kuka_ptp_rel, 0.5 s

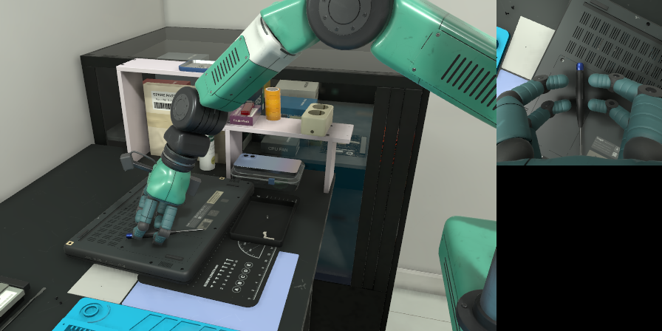R joints -77 57 76 33 30 27, 146 675 820, -19 39 -90, 91 41 -1, 23, tips 18 -20 131, 18 19 131, -18 19 131, -18 -19 131. Torso joints 758. Camera -444 314 1280, 87 24 -44, 27 -96 0

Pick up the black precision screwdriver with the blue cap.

PTP_REL {A1 -3.77, A2 9.94, A3 -25.82, A4 -23.01, A5 27.77, A6 22.37}
GRIP(22.5)
